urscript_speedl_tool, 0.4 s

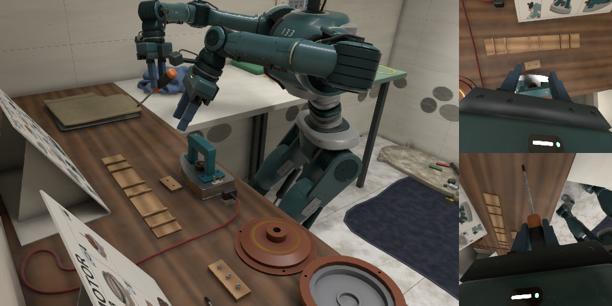R -204 367 1112, 10 97 -23, 55 14 82, 28. L -103 362 829, -45 89 -9, -27 -4 96, 55. Base. Camera 558, 2 48 88, 100 -4 0

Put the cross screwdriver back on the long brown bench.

speedl(in_tool([0.061, 0.009, 0.045, 0.04, 0.28, -0.64]), a=5) # right
rq_move(237) # right
speedl(in_tool([-0.009, -0.033, 0.022, 0.06, 0.10, 0.03]), a=5) # left
rq_move(126) # left
set_base([0.000, 0.000, 0.000])
